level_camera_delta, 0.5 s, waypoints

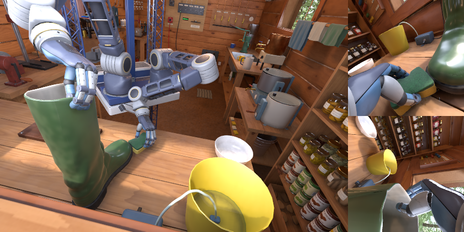R -167 181 291, 4 88 -48, 95 -18 -26, 7, tips 12 27 104, 18 46 106, 3 47 105, -11 48 102. L -85 506 543, -17 88 -45, -75 18 63, 45, tips 13 -9 105, 18 -67 106, 3 -67 106, -11 -69 102. Camera 526, 6 55 83, 99 -10 0

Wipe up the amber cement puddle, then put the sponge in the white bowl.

R500500500500500500493t502514496i499489496m500496498r500498499 L537461501500492500485t499494499i500503500m500502500r500500501
